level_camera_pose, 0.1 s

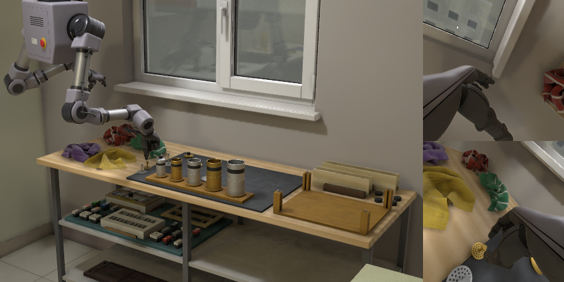R -292 899 2781, 0 100 0, 16 0 99, 14, tips 15 26 124, 22 67 126, 5 43 74, -11 40 66, -27 38 59. L -612 685 3270, -21 81 56, -65 31 -69, 96, tips 15 12 123, 26 -105 124, 5 -106 125, -16 -106 122, -40 -102 103. Base. Camera 970, 0 28 96, 100 -1 0
R427725945500600500516500599014t500500500i500500500m500500500r500500500l500500500 L347671999479581556435531431096t500500500i500500500m500500500r500500500l500500500 B500500500

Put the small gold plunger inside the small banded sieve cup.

R427729945500600500516500599014l500500499
